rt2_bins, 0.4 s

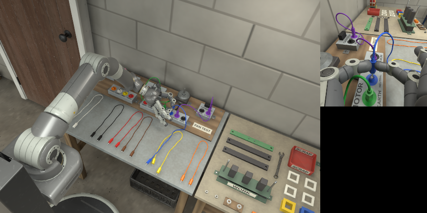R 721 -235 95, 9 -93 -34, -99 -10 0, 5, tips 0 -16 158, 30 95 176, 0 12 160, -30 98 176. Base. Camera -219 -559 1289, 59 25 -77, 46 -89 6

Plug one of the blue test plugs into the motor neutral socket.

0 128 127 121 128 128 128 255 128 128 128 128 128 128 128 128 128 128 128 128 128 128 128
